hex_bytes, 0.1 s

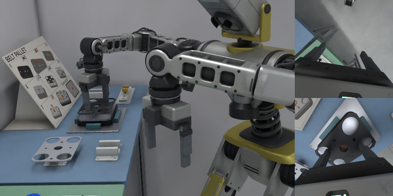R -206 458 1334, 0 100 0, 57 0 82, 88. L 24 391 788, 0 100 0, 59 0 -81, 110. Base. Camera 1373, -2 32 95, 100 5 0

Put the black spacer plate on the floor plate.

7F980682280080080048E800800800800800800000800800800
